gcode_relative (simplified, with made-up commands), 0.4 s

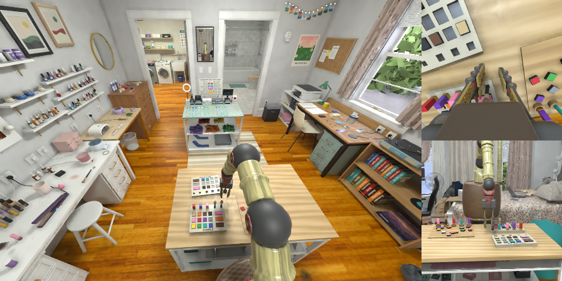R 627 -95 75, 0 0 -100, -40 -92 0, 35. Base. Camera 65 168 1092, 76 -20 -61, -25 -97 0

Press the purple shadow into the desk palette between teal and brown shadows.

G91 G1 X-77.0 Y-56.1 Z0.5 A-0.1 B0.1 C-5.7 S34.6
